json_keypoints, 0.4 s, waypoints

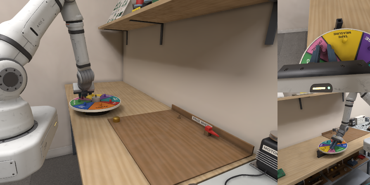R 258 480 83, -13 73 -67, 98 18 0, 19. Camera 315 -546 374, 27 93 -26, 96 -27 3
{"arm": {"points": [273.9, 391.6, 162.8, 238.6, 476.2, 82.8, 277.4, 483.1, 82.7]}}

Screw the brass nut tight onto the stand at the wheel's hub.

{"arm": {"points": [273.9, 391.4, 168.3, 235.4, 475.3, 88.4, 280.2, 483.3, 88.2]}}
